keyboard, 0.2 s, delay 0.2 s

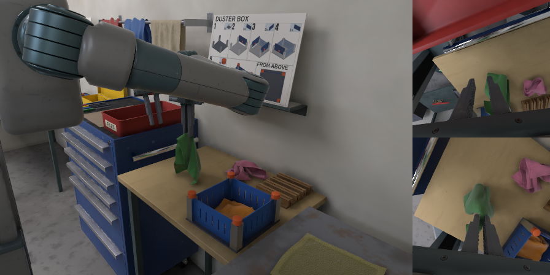R -65 380 1049, 0 100 0, 90 0 -43, 9. L -207 387 1204, 21 91 -37, 87 0 50, 27. Base. Camera 1428, 0 36 93, 100 -1 0

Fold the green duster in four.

R> d5 r11 s4 e5 x4 L> d7 r9 s11 k3 q1 l1 z3
